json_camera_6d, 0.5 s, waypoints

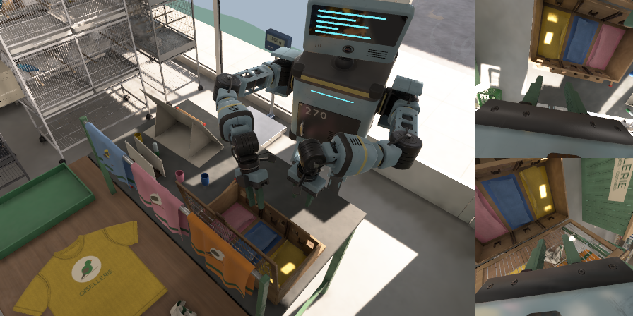R 63 151 1121, 18 94 29, 63 11 -77, 34. L 214 135 1133, 0 69 72, -72 -50 48, 43. Base. Camera 1242, 0 -70 -72
{"right": {"position": [0.063, 0.151, 1.121], "rotation": [0.753, -0.326, 0.571, 0.631, 0.114, -0.767], "gripper": 0.034}, "left": {"position": [0.214, 0.135, 1.133], "rotation": [-0.694, 0.517, -0.502, -0.720, -0.501, 0.480], "gripper": 0.043}, "base": [0.000, 0.000, 0.000]}

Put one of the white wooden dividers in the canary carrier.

{"right": {"position": [0.063, 0.150, 1.121], "rotation": [0.753, -0.326, 0.571, 0.631, 0.113, -0.768], "gripper": 0.034}, "left": {"position": [0.214, 0.134, 1.133], "rotation": [-0.694, 0.517, -0.502, -0.720, -0.500, 0.481], "gripper": 0.043}, "base": [0.000, -0.036, -0.019]}
